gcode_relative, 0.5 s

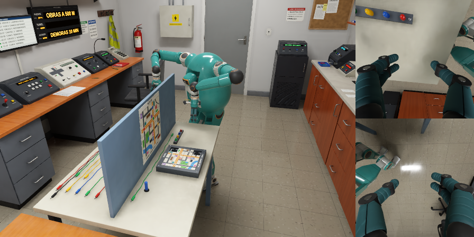R 309 -284 118, 0 0 -100, 69 -72 0, 68, tips 0 -43 146, 12 42 146, -12 42 147. L 307 288 118, -1 0 -100, -69 -72 0, 67, tips 0 43 145, 12 -41 147, -12 -41 147. Base. Camera 1300 1647 910, -48 -77 -43, -84 54 -1

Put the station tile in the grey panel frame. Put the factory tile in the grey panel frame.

T1 G91 G1 X0.0 Y0.0 Z0.0 A0.0 B0.0 C0.0 S68.0
T2 G91 G1 X0.0 Y0.0 Z0.0 A0.0 B0.0 C0.0 S67.4
M100 (base) 13.5 -11.6 1.8
